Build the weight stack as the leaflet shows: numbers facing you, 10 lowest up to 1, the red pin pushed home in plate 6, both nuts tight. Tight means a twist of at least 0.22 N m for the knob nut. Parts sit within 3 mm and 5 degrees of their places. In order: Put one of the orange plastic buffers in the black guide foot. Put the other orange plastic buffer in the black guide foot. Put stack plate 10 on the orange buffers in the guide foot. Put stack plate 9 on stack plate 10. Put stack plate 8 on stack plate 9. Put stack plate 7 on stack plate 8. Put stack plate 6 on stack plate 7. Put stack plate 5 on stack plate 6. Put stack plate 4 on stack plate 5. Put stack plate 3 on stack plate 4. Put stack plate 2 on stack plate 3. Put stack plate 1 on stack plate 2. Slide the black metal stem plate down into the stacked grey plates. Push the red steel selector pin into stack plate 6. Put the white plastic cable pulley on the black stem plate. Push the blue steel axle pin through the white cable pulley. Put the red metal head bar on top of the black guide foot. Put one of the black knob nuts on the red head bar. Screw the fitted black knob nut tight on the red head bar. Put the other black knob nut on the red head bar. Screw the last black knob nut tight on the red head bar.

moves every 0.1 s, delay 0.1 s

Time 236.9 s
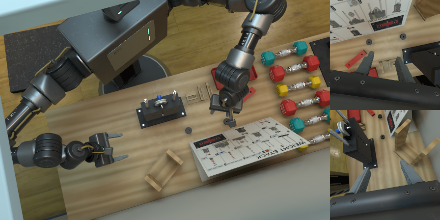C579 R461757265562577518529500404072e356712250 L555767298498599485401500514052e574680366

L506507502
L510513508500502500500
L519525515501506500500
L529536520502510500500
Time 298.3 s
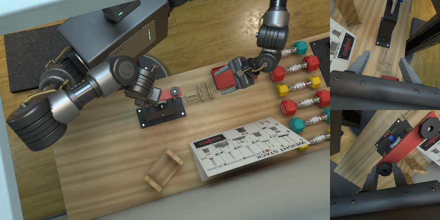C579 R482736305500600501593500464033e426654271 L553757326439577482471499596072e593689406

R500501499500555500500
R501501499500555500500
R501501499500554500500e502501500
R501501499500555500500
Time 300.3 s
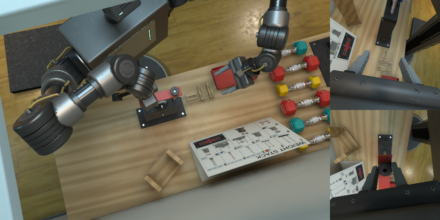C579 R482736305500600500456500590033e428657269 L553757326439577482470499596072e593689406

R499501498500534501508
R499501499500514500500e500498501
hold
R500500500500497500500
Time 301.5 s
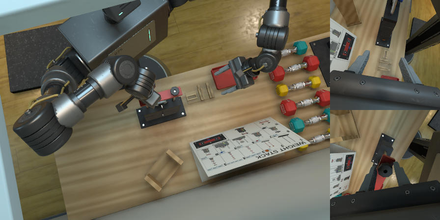C579 R482737304500600500414500551041e428657269 L553757326439577482470499596072e593689406

R500500500500445500500
R500500500500444500500
R500500500500445500500e498498503
R500500500500445500500
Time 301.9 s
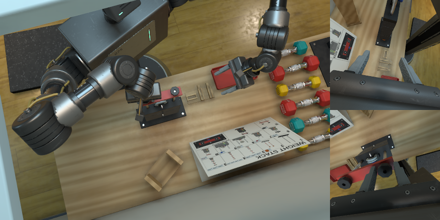C579 R482737304500600500403500475041e428656269 L553757326439577482470499596072e593689406

R500499500500444500500
R500499500500444500500e498498501
R500500500500445500500
R500500500500445500500
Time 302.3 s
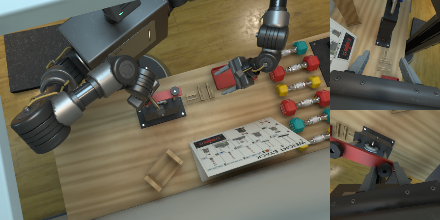C579 R482737304500600500449500414041e427656270 L553757326439577482470499596072e593689406

R500500501500445500500e498499501
R500500500500445500500
R499500500500444500500
R499500500501445500500e498498501
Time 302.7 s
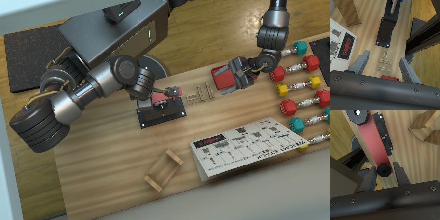C579 R482737304500600500525500403041e427655271 L553757326439577482470499596072e593689406

R500500500501445500500
R500500500500445500500
R500500500500445500500e499499502
R500500500500444500500
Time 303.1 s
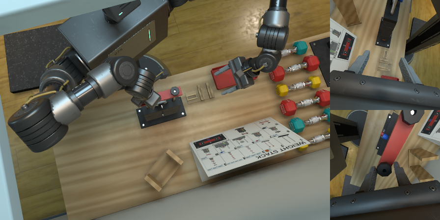C579 R482737304500600500586500449041e426655271 L553757326439577482471499596072e593689406

R500500500500445500500
R500500500500445500500e499498503
R500500500500444500500
R500499500500448500500
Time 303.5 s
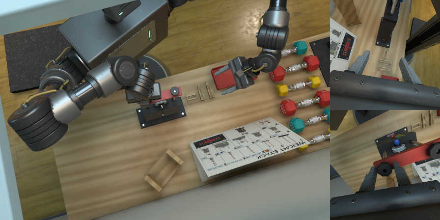C579 R482737304500600500597500525041e426654272 L553757326439577482470499596072e593689406

R499499500500467500500
R499500500500487500500
hold
R500500500500500500460
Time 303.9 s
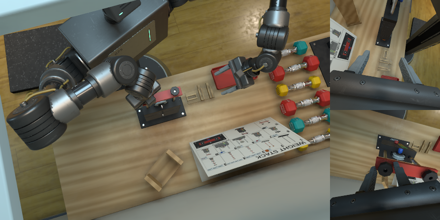C579 R482737304500600500574500568041e426654272 L553757326439577482470499596072e593689406

hold
hold
hold
hold
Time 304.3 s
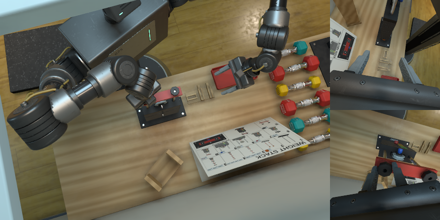C579 R482737305500600500573500568033e426654272 L553757326439577482470499596072e593689406

hold
R499500499500522500500
R499500499500544500500e500499500
R499500499500555500500
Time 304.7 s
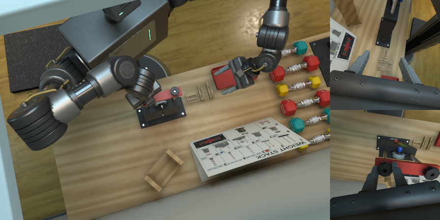C579 R482737305500600500585500552033e426654272 L553757326439577482470499596072e593689406

R500500500500555500500
R500500500500555500500e501501500
R500500500500556500500
R500500500500556500500
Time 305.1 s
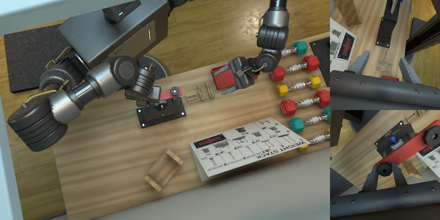C579 R482737305500600500597500477033e426654271 L553757326439577482471499596072e593689406

R500500500500555500500e501501499
R500500499500554500500
R501500499500555500500
R501500499500556500500e501501500
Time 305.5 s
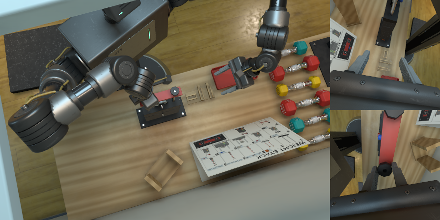C579 R482737305500600500553500415033e426655271 L553757326439577482470499596072e593689406

R501500499500555500500
R501500499500555500500
R501500499500555500500e501500499
R501500498500556500500
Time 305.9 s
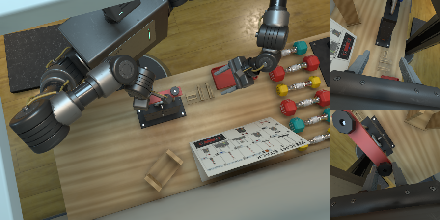C579 R482737305500600500477500403033e427656270 L553757326439577482470499596072e593689406

R501500498500556500500
R501500498500556500500e501501500
R501500498500556500500
R501500498499556500500
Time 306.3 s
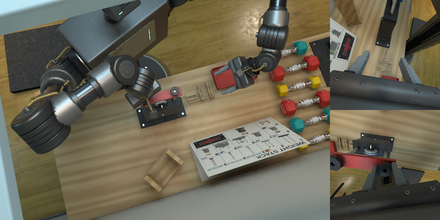C579 R482737305500600500415500448033e428656270 L553757326439577482470499596072e593689406

R500500498499555500500e501501500
R500500498500556500500
R500500498500555500500
R500500498499555500500e501499500
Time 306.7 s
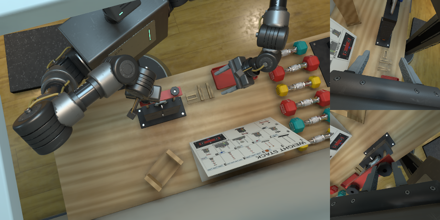C579 R482737305500600500403500523033e428657269 L553757326439577482470499596072e593689406

R500500498499556500500
R499500498499556500500
R499500498500555500500e500501499
R499500498500555500500
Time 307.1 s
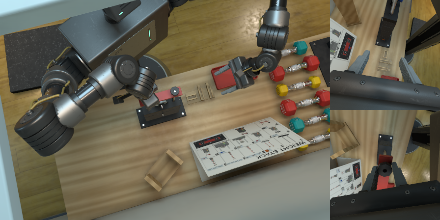C579 R482737305500600500447500585033e429657269 L553757326439577482470499596072e593689406

R499500498499552500510
R499500498500534500508
R499500499500514500500
R499500499
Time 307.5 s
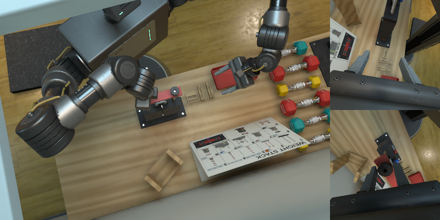C579 R482737305500600501504499600043e429658268 L553757326439577482470499596072e593689406

R500500500499496500500
R500500501500478500500e499497504
R500500501500458500500
R499500500500447500500
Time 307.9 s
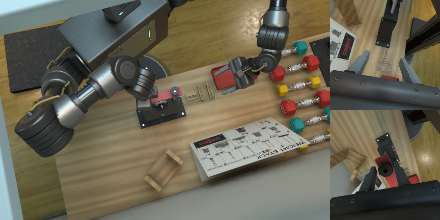C579 R482737305500600500485500599041e429657268 L553757326439577482471499596072e593689406

R499500499500445500500e499498503
R500500499500445500500
R500499500500444500500
R500499501500444500500
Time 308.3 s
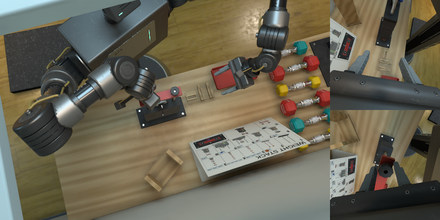C579 R482737304500600500420500560041e428657269 L553757326439577482471499596072e593689406

R500500500500445500500e499497503
R500500500500445500500
R500500500500444500500
R500500500500445500500e498499502
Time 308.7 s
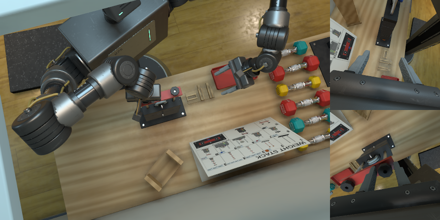C579 R482737304500600500401500485041e428656270 L553757326439577482470499596072e593689406

R500500500500445500500
R500500500500445500500
R500500500500444500500
R500500500500444500500e498498502
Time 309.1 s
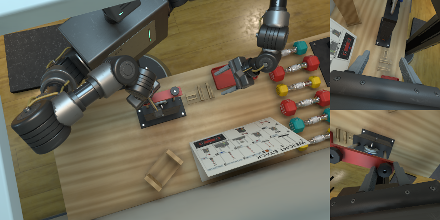C579 R482737304500600500441500420041e428656270 L553757326439577482470499596072e593689406

R500500500500445500500
R499500500500445500500
R500500501500445500500e498498501
R500499500501444500500
